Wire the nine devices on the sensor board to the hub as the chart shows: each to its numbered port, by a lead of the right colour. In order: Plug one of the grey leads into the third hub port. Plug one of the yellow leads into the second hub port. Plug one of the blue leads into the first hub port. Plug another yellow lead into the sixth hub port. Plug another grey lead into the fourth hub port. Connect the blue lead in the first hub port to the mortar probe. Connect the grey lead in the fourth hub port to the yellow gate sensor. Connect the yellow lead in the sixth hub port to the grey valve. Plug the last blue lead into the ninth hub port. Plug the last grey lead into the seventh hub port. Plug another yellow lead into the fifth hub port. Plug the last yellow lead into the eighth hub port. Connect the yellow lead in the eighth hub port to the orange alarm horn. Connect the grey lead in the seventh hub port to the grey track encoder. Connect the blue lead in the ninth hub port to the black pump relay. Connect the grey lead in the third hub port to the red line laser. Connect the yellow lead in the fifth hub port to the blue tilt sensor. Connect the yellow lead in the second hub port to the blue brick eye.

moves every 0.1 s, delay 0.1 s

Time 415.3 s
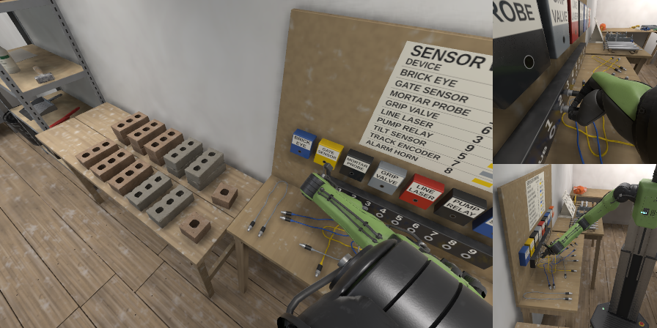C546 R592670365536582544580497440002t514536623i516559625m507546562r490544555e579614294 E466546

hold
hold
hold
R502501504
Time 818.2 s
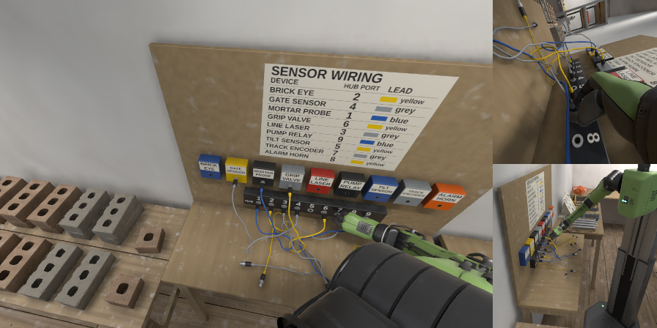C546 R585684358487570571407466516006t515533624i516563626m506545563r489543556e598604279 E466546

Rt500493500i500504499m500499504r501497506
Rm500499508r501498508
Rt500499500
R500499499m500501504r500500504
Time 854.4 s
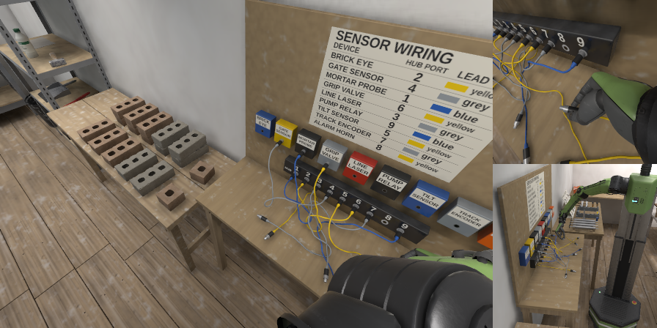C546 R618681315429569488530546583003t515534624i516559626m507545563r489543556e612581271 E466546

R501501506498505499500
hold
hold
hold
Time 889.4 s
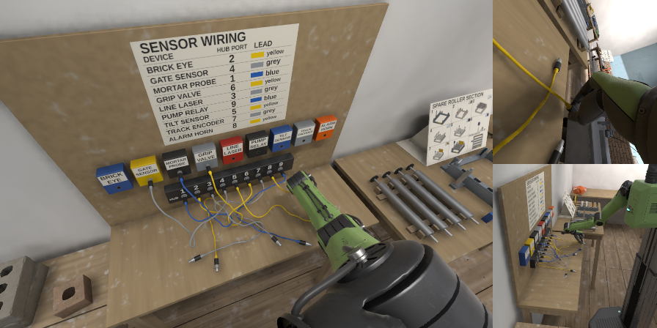C546 R572690349502586449600494494003t514534624i517559626m507544564r490542557e554618307 E466546

R500500499500500500500
R500499500500499500500t502516495i501483494r500501499
R501497502499496502500t503517494i502482493
R503495505497493504500t503518494
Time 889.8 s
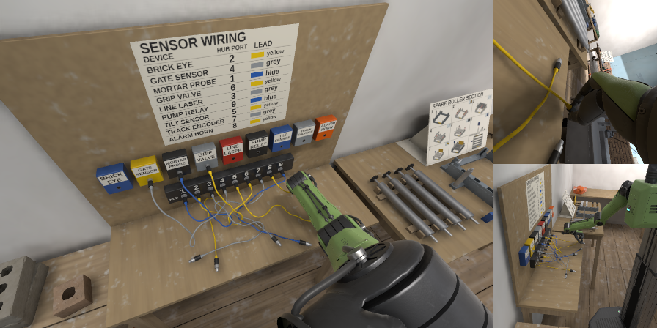C546 R572689349503586448600495497003t514534624i516559626m507545563r490543555e555618307 E466546

R504492507496489505500
R505490509495486506500
R505489509494484506500
R505488510494483506500
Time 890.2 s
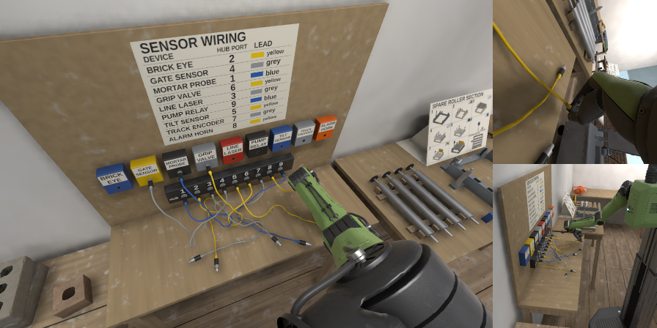C546 R574686352506582444599503514003t514534624i517559626m507545563r490543555e557618307 E466546

R504488510494483506500
R504488510493483506500
R504488510493483505500
R504488510494483504500
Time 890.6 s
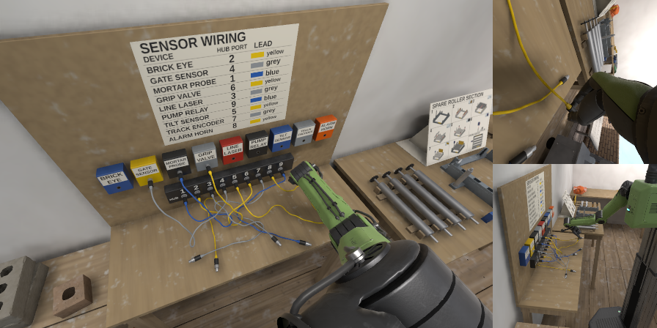C546 R576680357515577438590515540003t514534624i517559626m507545563r490543555e561616307 E466546

R504488510494483504500
R503488510494483504500
R502488510494483504500
R502488510493483503500
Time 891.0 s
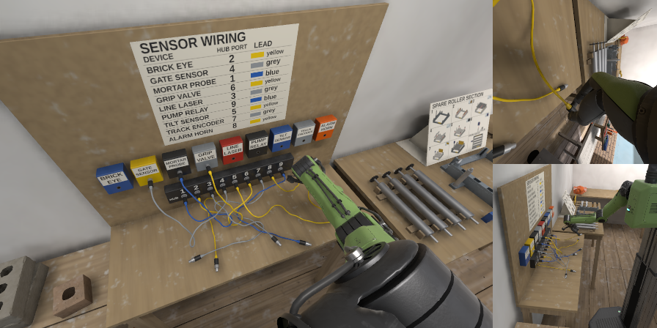C546 R578675360526572436578523558003t514534624i517559626m507545563r490543555e564615307 E466546

R503488510493483503500
R502489511494483502500
R502489511494482502500
R502488510493482501500
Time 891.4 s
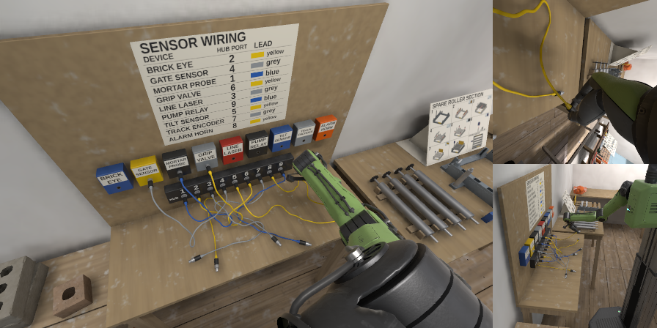C546 R580669366542567438557534575003t514534624i517559626m507545563r490543555e566613308 E466546

R502489510493483501500
R501489510493483501500
R501489510493482500500
R501489511494482500500
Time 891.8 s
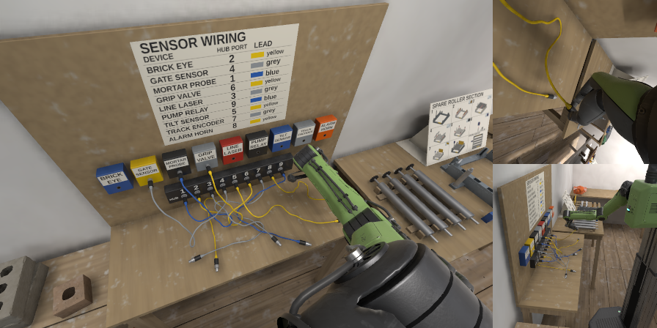C546 R581664370555561444538542583003t514534624i517559626m507545563r490543555e567612308 E466546

R501489511494483499500
R501489511493483499500
R501490510493482498500
R500490510493482498500
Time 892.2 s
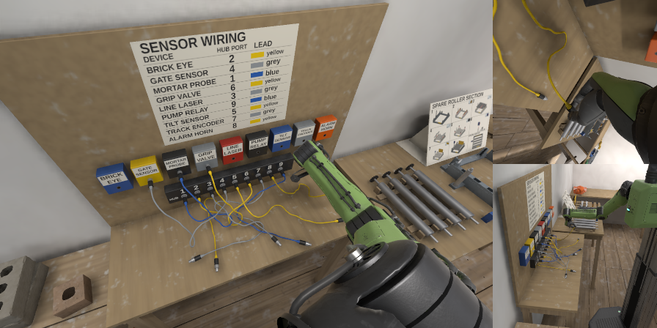C546 R583659376572554456513551585003t514534624i517559626m507545563r490543555e569611308 E466546

R500490511493483498500
R500490511493483497500
R500490511494483497500
R500490510494483496500
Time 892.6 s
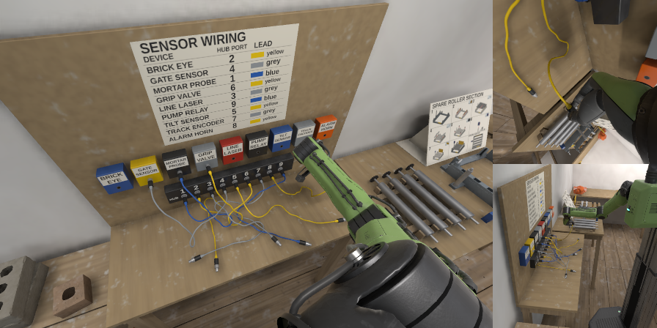C546 R583655380582548470496559581003t514534624i517559626m507545563r490543555e570610309 E466546

R500490511493483496500
R500491511493483495500
R500491511493483495500
R500492510493483495500
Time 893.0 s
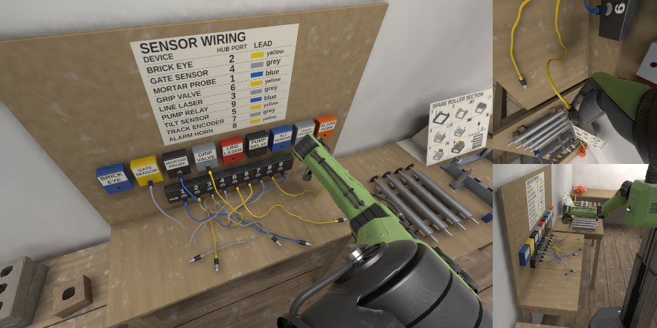C546 R583651386591540488480567571003t514534624i517559626m507545563r490543555e571609309 E466546

R499491511494483494500
R499491511494484494500t504518494
R500492511494484494500
R500492511494484493500
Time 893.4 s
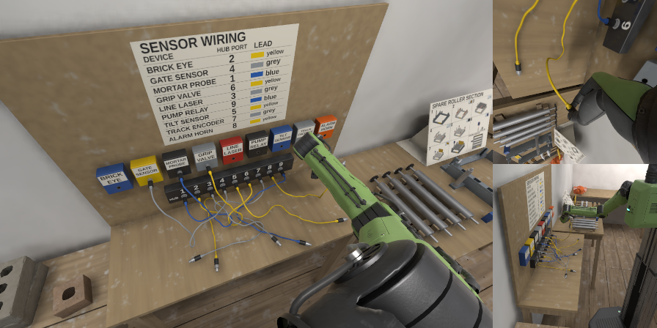C546 R583646392595531508470576558003t515534624i517559626m507545563r490543555e571608309 E466546

R499493511494484493500
R499493511494484492500
R499493511494484492500
R499493510494484492500
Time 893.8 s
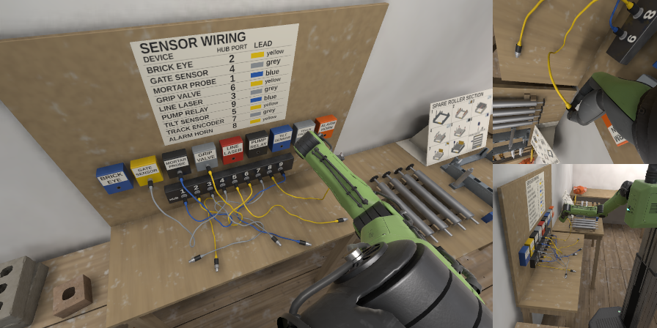C546 R583643398593521531467585541003t516534624i517559626m507545563r490543555e572608309 E466546

R499494510494484491500
R499495510494484491500
R499495510494485491500
R499495510494485491500
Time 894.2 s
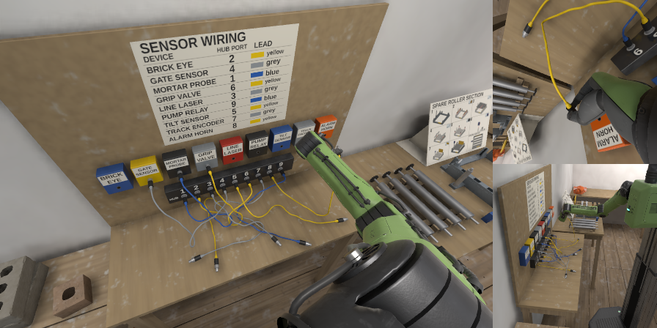C546 R582640403585513551471592525003t516534624i517559626m507545563r490543555e573607309 E466546

R500496510495485490500
R500497509495485490500
R500498507494486490500
R500498506494487490500
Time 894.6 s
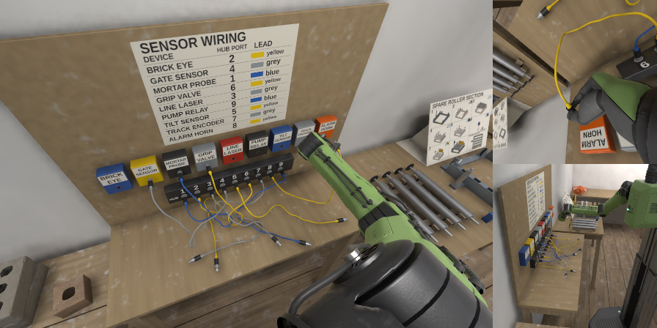C546 R582639408575507566480597513003t516534624i517559626m507545563r490543555e574607309 E466546

R499498507496488491500
R497499508497489493500
R496502511498493497500
R495505513499498501500t501518494
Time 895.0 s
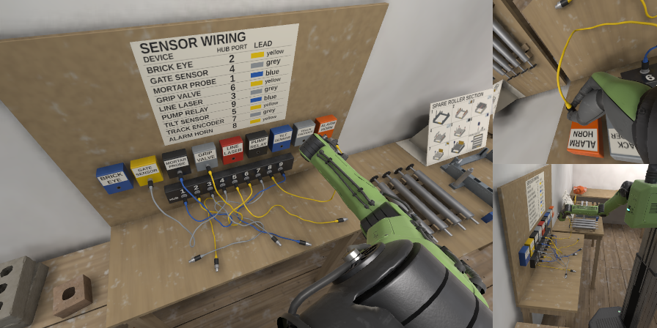C546 R581638412563503578490599504003t516534624i517559626m507545563r490543555e574607309 E466546

R496504509
R497502503500500501500
hold
hold
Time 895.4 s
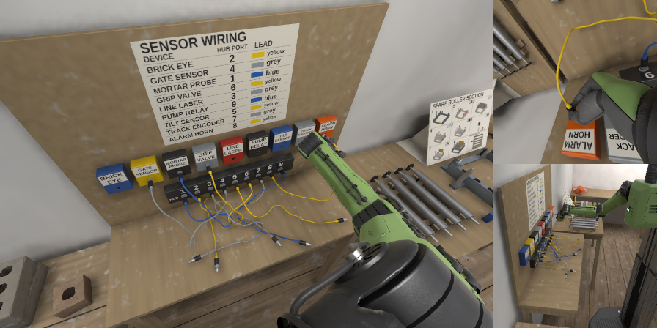C546 R580639415562505578488599504003t515534624i517559626m507545563r490543555e572607310 E466546

R500500503498498499500
R499501507497497497500
R497501508
R497501506499499500500
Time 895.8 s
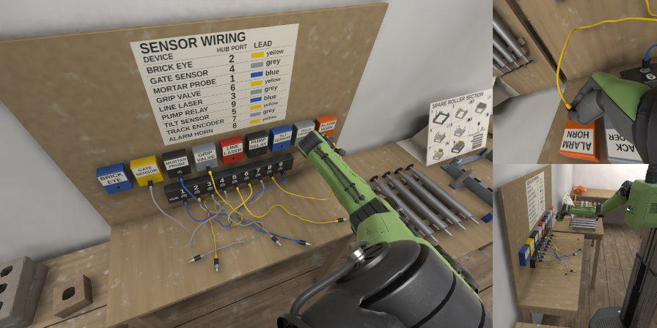C546 R579640417560505580490599501003t515534624i517559626m507545563r490543555e570607312 E466546

R497499505
R498499505500500501500
R498499506500500501500
R498499505
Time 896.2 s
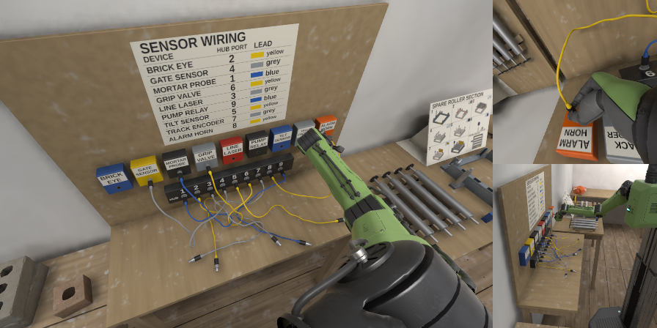C546 R578640419560506580489599500003t515534624i517559626m507545563r490543555e568607313 E466546

R498498503t502519493i502480492
R498498502t503523492i503476490
Rt504526490i505473488
Rt504529487i506470485
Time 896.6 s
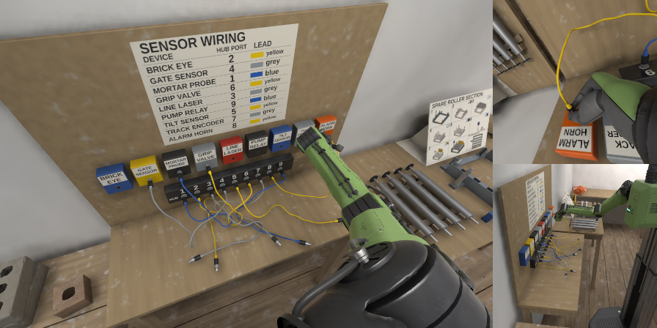C546 R578640420560507580489599500002t515534624i516559626m507545563r490543555e566607314 E466546

R498499502t504532485i506467483
Rt505535482i508464480
Ri507464480
R499498502
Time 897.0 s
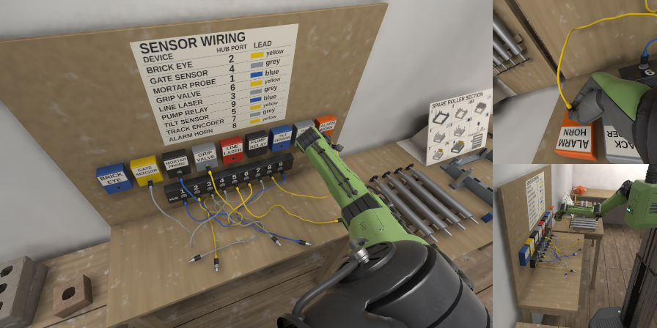C546 R578640420560507580489599500001t515535624i516559626m507545563r490543555e566607315 E466546

Ri508464479
R499498504500500500500
R498497507500500501500
R497496509
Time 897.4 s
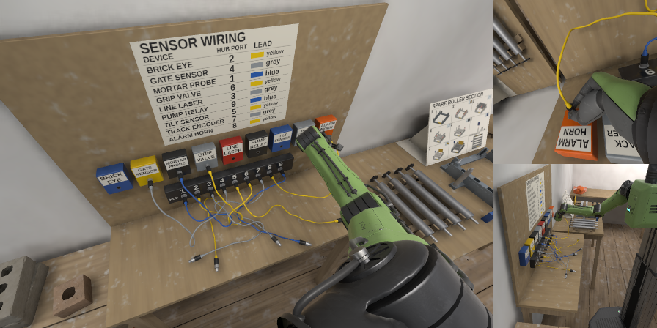C546 R578640420560508579488599499001t515535624i516559626m507545563r490543555e566607315 E466546

R496495511
R495494512501499501500
R494494513501499501500
R495494511501499501500t504535482i507463479
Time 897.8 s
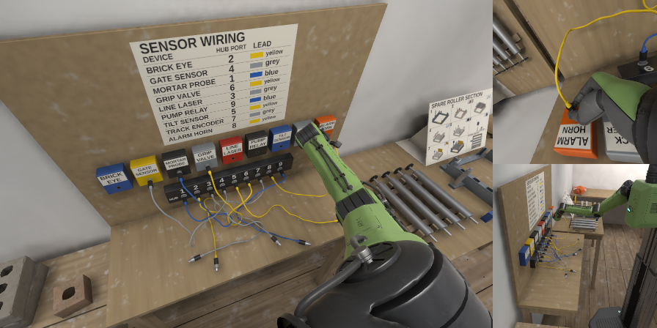C545 R577640423560509579487599498001t516536624i516560626m507545563r490543555e563606317 E466546

hold
R498496507
R499499503
R500500500502499499500
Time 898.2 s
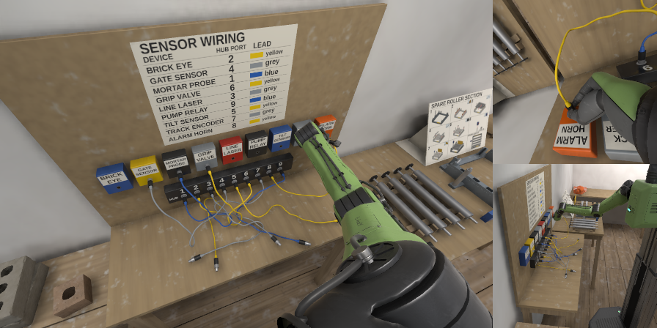C545 R577639423560510579487599498001t517537624i517560626m507545563r490543555e562606318 E466546

R501500498
R501500498
hold
hold
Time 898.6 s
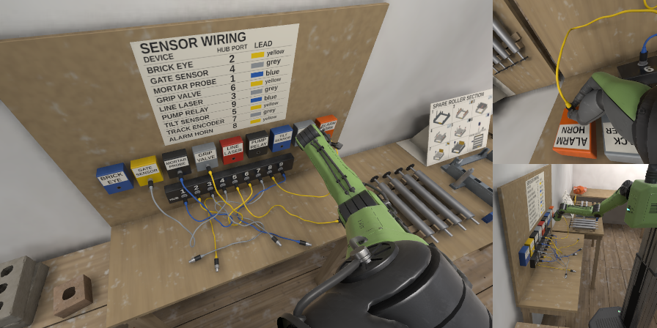C546 R578640421560508580488599499001t516536624i516560626m507545563r490543555e565606316 E466546

R500500499t502524490i504474489
Rt501506498i501493498
Rt500499500i500501500
Rt500498500i500502500
Rt500497500i499503500
Rt500496500i499505500m500500501r500499501
